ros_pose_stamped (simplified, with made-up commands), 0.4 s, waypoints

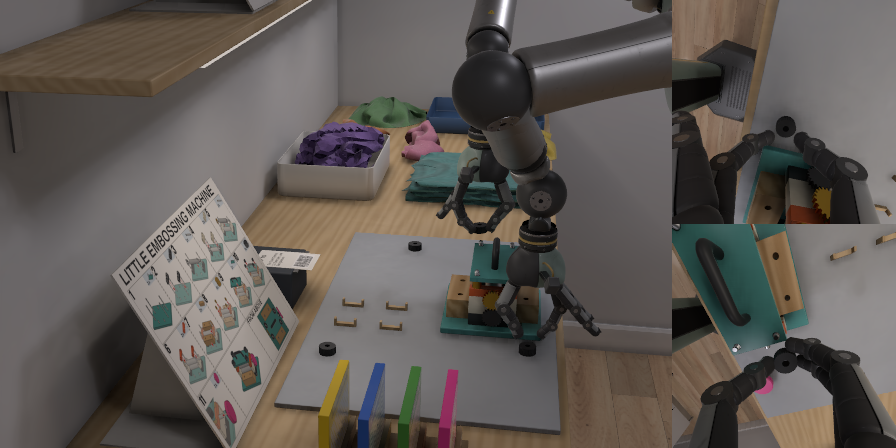R 417 -90 148, -1 -1 -100, 98 -21 0, 22, tips 0 -19 144, 23 11 144, 0 21 147, -23 84 143. L 318 135 53, 1 0 -100, 97 23 0, 21, tips 0 20 145, 23 -99 132, 0 -18 147, -23 -100 132. Base. Camera 337 1568 765, 19 -92 -35, -98 -21 -1
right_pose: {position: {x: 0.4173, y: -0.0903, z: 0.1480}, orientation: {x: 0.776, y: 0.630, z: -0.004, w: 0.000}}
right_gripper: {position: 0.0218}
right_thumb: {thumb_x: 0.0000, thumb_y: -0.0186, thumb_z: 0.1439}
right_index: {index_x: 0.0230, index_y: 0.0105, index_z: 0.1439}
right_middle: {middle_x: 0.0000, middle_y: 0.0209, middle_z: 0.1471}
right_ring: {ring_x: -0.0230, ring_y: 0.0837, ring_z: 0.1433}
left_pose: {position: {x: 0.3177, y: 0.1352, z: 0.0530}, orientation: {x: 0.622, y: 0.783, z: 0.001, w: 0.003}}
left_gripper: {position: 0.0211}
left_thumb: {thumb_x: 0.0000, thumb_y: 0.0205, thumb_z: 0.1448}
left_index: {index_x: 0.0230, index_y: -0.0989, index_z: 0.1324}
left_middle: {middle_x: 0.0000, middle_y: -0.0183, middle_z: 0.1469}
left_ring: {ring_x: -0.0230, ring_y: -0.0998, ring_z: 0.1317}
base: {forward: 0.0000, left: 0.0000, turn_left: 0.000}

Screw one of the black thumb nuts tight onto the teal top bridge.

right_pose: {position: {x: 0.4070, y: -0.0770, z: 0.1477}, orientation: {x: 0.775, y: 0.632, z: -0.004, w: 0.001}}
right_gripper: {position: 0.0070}
right_thumb: {thumb_x: 0.0000, thumb_y: -0.0104, thumb_z: 0.1411}
right_index: {index_x: 0.0230, index_y: 0.0107, index_z: 0.1440}
right_middle: {middle_x: 0.0000, middle_y: 0.0074, middle_z: 0.1429}
right_ring: {ring_x: -0.0230, ring_y: 0.0889, ring_z: 0.1394}
left_pose: {position: {x: 0.3177, y: 0.1351, z: 0.0533}, orientation: {x: 0.622, y: 0.783, z: 0.000, w: 0.004}}
left_gripper: {position: 0.0208}
left_thumb: {thumb_x: 0.0000, thumb_y: 0.0202, thumb_z: 0.1447}
left_index: {index_x: 0.0230, index_y: -0.1034, index_z: 0.1280}
left_middle: {middle_x: 0.0000, middle_y: -0.0182, middle_z: 0.1469}
left_ring: {ring_x: -0.0230, ring_y: -0.1038, ring_z: 0.1277}
base: {forward: 0.0001, left: 0.0001, turn_left: 0.000}
